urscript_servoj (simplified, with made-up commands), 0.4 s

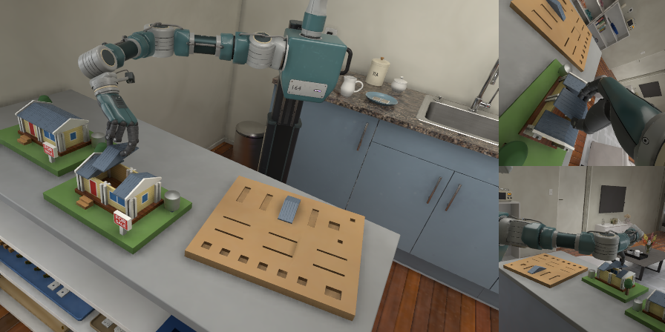R joints 69 87 -69 74 122 -67 -85, 493 -532 1028, 24 -14 -96, 51 86 0, 40, tips 15 18 125, 23 73 125, 6 73 126, -10 40 60, -21 40 54. Torso joints 728. Base. Camera 1323 -265 1538, -85 9 -53, 1 99 15
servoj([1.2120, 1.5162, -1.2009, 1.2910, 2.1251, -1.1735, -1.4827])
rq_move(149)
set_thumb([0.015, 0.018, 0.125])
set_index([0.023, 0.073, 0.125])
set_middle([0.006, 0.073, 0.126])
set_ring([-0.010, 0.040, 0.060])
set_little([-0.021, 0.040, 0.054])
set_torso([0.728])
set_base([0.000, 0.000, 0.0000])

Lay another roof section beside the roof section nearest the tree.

servoj([1.2069, 1.5177, -1.2035, 1.2967, 2.1256, -1.1637, -1.4828])
rq_move(188)
set_thumb([0.015, 0.024, 0.124])
set_index([0.024, 0.071, 0.126])
set_middle([0.006, 0.070, 0.126])
set_ring([-0.010, 0.040, 0.061])
set_little([-0.021, 0.040, 0.055])
